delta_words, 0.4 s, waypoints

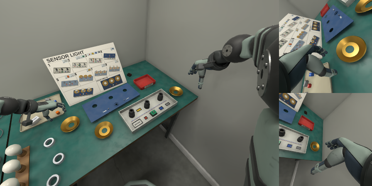R 246 300 384, 0 100 0, -6 0 100, 81, tips 13 -10 103, 18 89 104, 3 90 105, -11 90 102. L -441 502 332, 0 100 1, -52 1 -85, 60, tips 13 -3 104, 20 -75 105, 6 -76 105, -8 -34 55. Base. Head -3 45. Camera 559, 0 71 70, 100 0 0

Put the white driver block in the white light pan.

R tipaway 0 L left 133 down 12 near 13 ccw 6 open 1t500500500i500500500m500500500r500500500 B500500500
